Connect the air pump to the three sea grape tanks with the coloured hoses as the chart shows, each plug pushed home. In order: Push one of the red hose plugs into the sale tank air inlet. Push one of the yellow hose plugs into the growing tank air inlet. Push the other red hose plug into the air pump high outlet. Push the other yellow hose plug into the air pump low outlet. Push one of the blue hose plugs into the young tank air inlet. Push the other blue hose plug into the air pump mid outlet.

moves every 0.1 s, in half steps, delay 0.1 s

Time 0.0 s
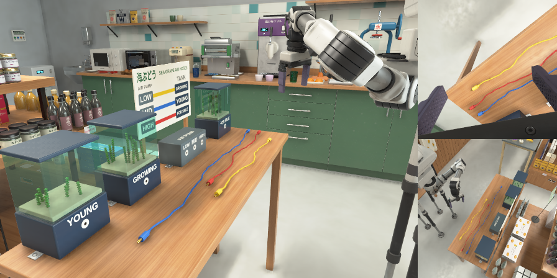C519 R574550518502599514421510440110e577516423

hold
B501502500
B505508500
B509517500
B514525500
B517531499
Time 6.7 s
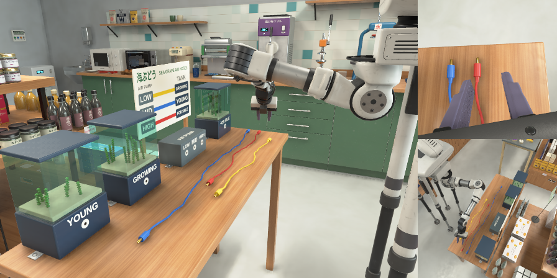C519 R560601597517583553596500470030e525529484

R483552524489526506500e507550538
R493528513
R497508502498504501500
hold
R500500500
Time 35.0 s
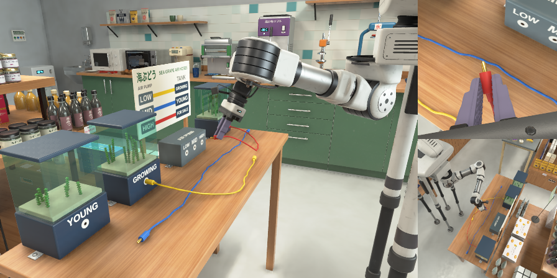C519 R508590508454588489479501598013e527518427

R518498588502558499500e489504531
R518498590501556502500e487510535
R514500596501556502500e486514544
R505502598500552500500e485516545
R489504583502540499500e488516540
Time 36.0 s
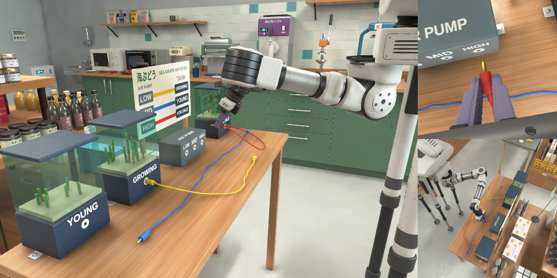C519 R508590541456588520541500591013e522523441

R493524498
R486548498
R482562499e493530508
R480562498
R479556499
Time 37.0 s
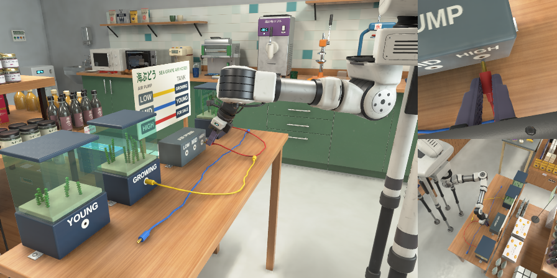C519 R500609542457588520541500591013e520534443

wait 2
R498500501
R494500505
R489500506e500492510
R489500506e500492510
R489500506e499498506
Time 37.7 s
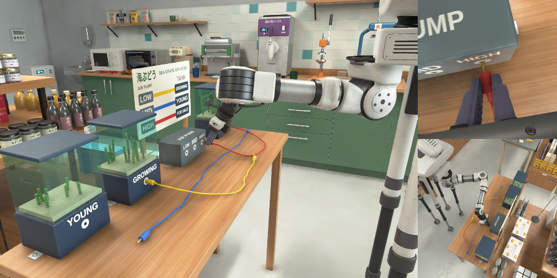C519 R498609542456588520541500591013e520533444

R489500506e499504506
R487500506
R485500507
R482500506
R481500508501498504500
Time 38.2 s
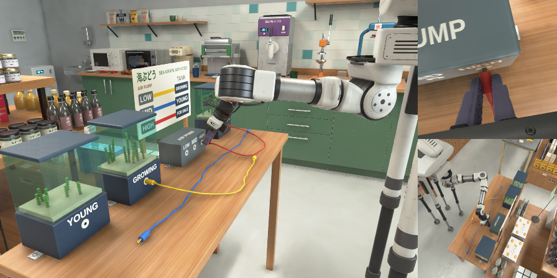C519 R497609543457588519541500591013e520534445

R476500509502498506500
R478500507
R478500507504500505500
hold
hold
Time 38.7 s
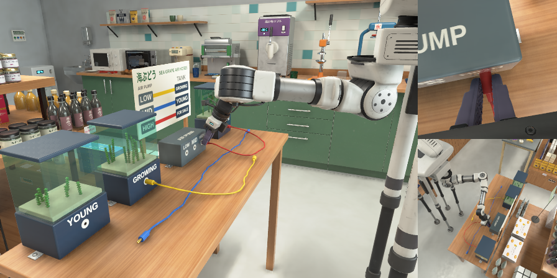C519 R495609544457588519540500591013e519534445

R488500504502500503500
R497498500501500502500
R502498499
R504498499500500500500
hold
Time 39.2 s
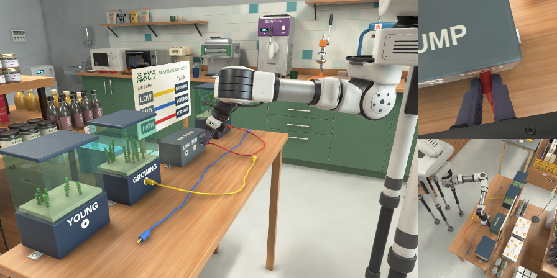C519 R495609544457588519541500591013e519534445

hold
R503498500500500500517
R502498499
hold
hold
hold
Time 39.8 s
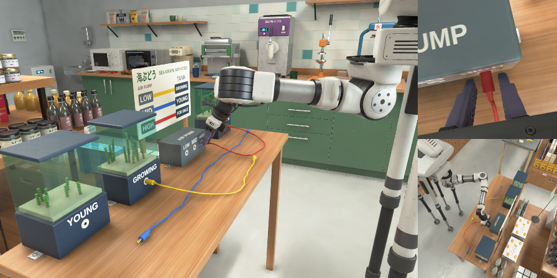C519 R496609543457588519540500591030e519534445

hold
R500500500501500502500
hold
hold
hold
R518476491500504500500e504478489
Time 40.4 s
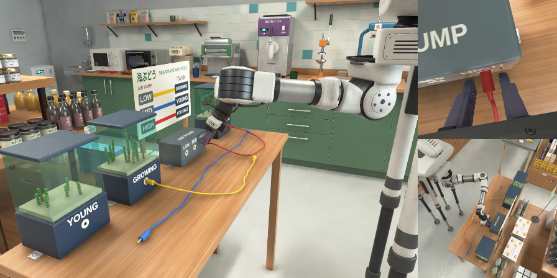C519 R496609543456588520541500591030e519534444

R538454480500512500500e509462470
R554452468500530500500e515462445
R560468460499544498500
R562480459497552500500
R560490460500554500500e525488422
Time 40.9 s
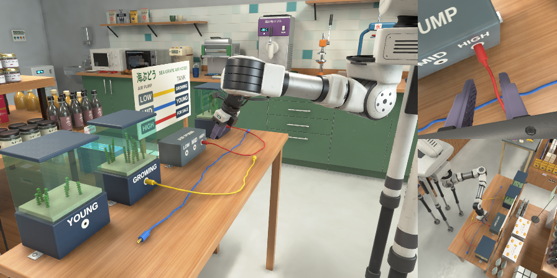C519 R509599536464588531565500576030e524527430

R556498461500554500500
R553502461499554498500
R553502464499554498500
R553502464500554500500e530498441
R554504462500554500500e530500444
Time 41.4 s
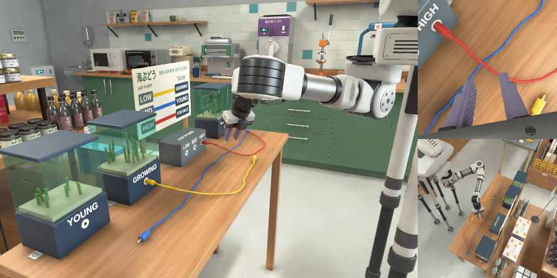C519 R524599526482588544593500537030e531526412

R556506461500554500500e529504449
R559508459499554498500e527512451
R562516459499552498500e525514460
R556530474500548500500
R545540490500540500500
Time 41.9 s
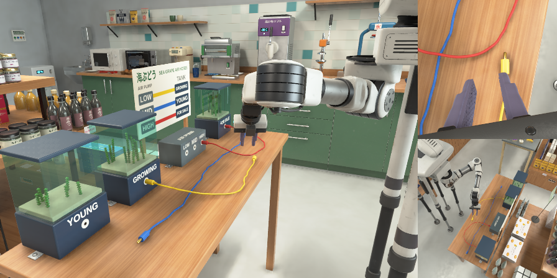C519 R539603517504588547600500491030e537529401

R526530497499524498500
hold
hold
hold
R500516510
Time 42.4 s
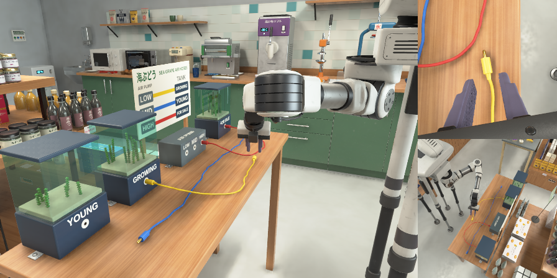C519 R542607516510588546598500480030e537532402

R503534520500502500500
R504540522
R505536519
R505530516501502502500e486514524
R503524513
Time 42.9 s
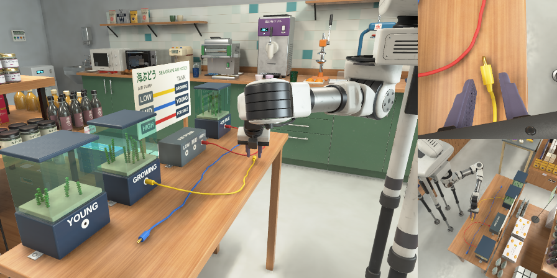C519 R543616521510588546598500478030e532538408

R500518510
R501514507
hold
R501502502
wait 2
R501500502500500500470
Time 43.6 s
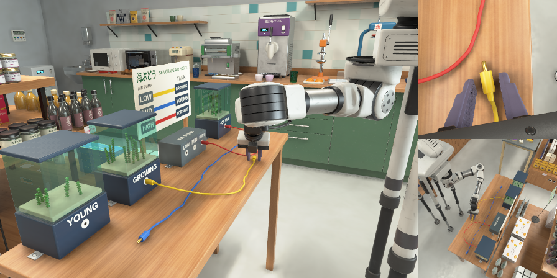C519 R543618523510588546598500478030e530539410

hold
hold
hold
hold
hold
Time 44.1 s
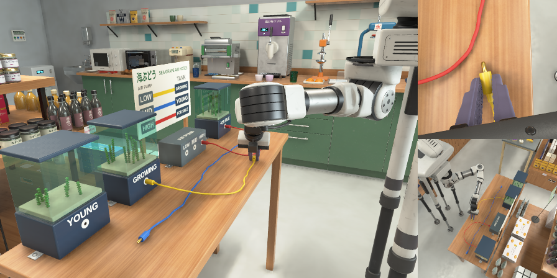C519 R544618523510588546598500478013e530540410

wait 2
R500480500
R499458498
R492436496
R482426496e513456487
R457428493499496498500
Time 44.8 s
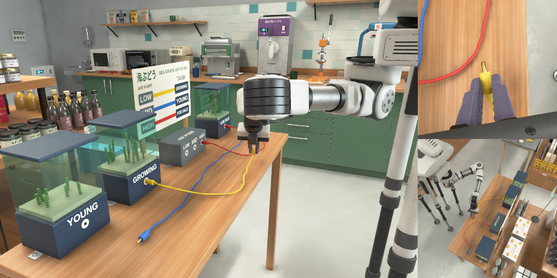C519 R542606522510588546598500478013e532533408

R435440488499490498500
R429464487500474500500
R436486489501456502500e514472489
R444500493500446500500e510462497
R449504494500444500500e505468506
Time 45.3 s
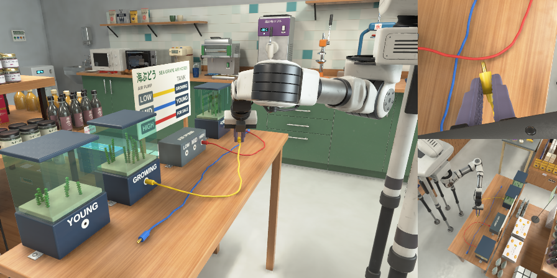C519 R526598519497588547600500507013e536525405

R452504494500444500500e500476510
R452504494501444502500e497482512
R453506496500444500500e492488519
R455508497500444500500e486498524
R456510499500444500500e482502529
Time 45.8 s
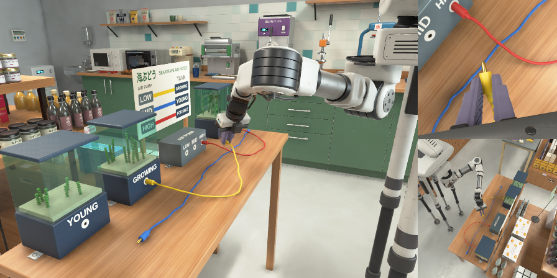C519 R513600518475588539584500554013e535522408

R457512501500444500500e479506534
R454514503500444500500e475510540
R451514505500446500500e473512547
R449518510500452500500e473518549
R454522513500462500500e476520547
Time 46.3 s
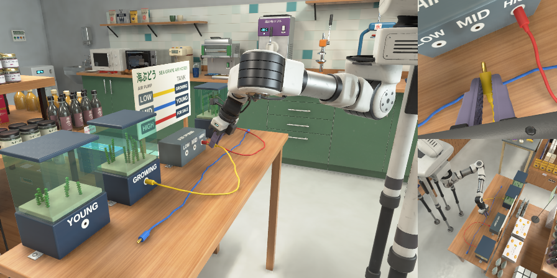C519 R501603519460588523549500587013e528525419

R472516509500478500500
R488504504
hold
hold
hold
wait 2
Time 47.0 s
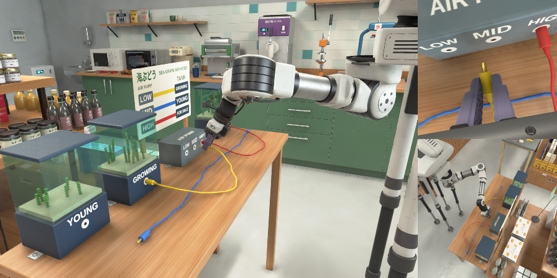C519 R497605520457588519540500591013e526526423

R485506481
R470514465
R461516460
R462514468e510502477
R466510483
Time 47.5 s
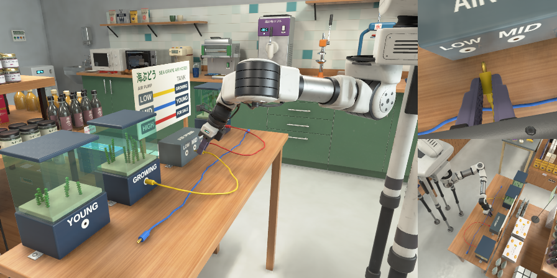C519 R490608513458589519541500591013e528528417

R472506497
R484504500
hold
R500500500500500503500
hold
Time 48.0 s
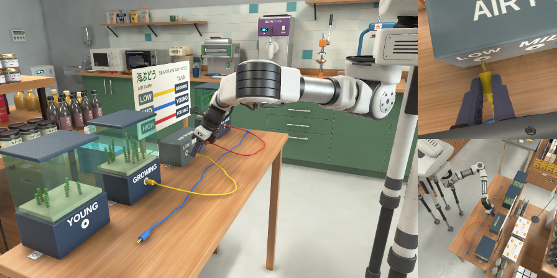C519 R486609512457588519541500591013e528529417

R501500502500500500500
hold
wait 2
R498500501
R494500502
R491500502
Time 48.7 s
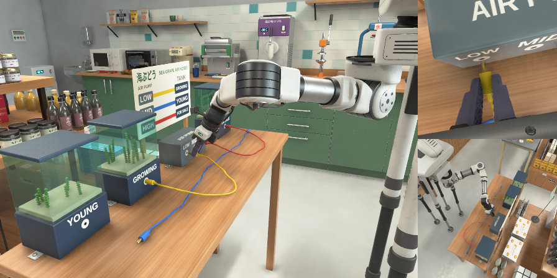C519 R486609512457588519540500591013e528529417

R490500503
R489500506
R489500506
R487500506
R485500507
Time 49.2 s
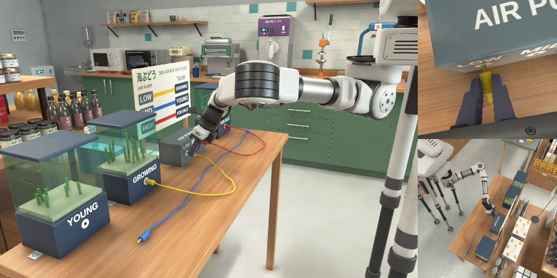C519 R484609513457589519540500591013e527530418

R485500507501500502500
R482500506501500504500
R479500509502500506500
R476500509
R481500508504500505500
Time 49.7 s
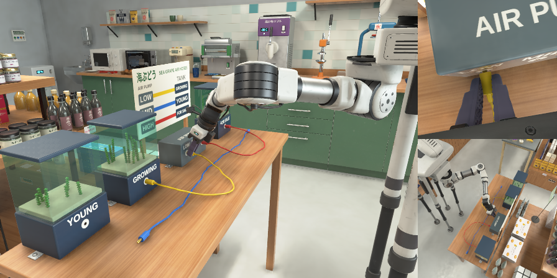C519 R482609514457588519540500591013e527530419

R479500506
hold
hold
R488500504501500504500e500492503
R497500500501500502500
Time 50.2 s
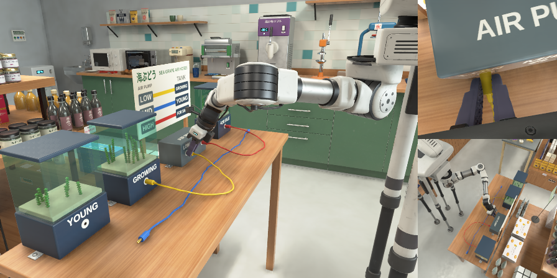C519 R482609514457588519541500591013e527530419

R502500499500500500500
R503500498
hold
hold
R502500499500500500518
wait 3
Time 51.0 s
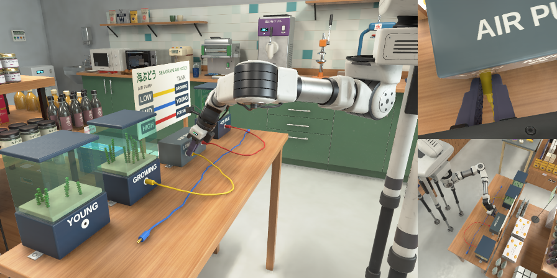C519 R482609514457588519541500591013e527529419

hold
hold
hold
hold
R510474484500496500500
R518450465500490500500
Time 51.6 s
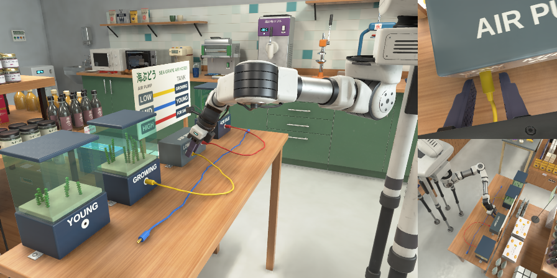C519 R483609513457588519541500591031e528528418

R511446430500476500500e534456453
R495462400500462500500e541462442
R480480384500452500500e541476442
R472494380500448503500e537488450
R470502384500446503500e532492460
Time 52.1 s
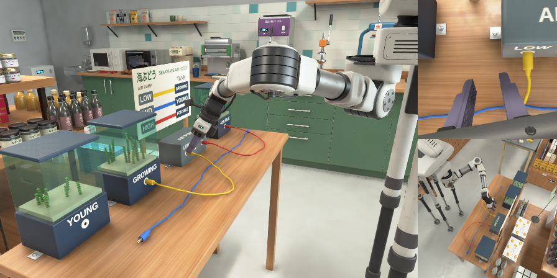C519 R482599491453588506512500599031e538520404

R471504388498444501500e525494467
R472502393498444501500e520496474
R474502396498446501500e518498478
R475502397498446501500e516498482
R477502396498444501500e515500483
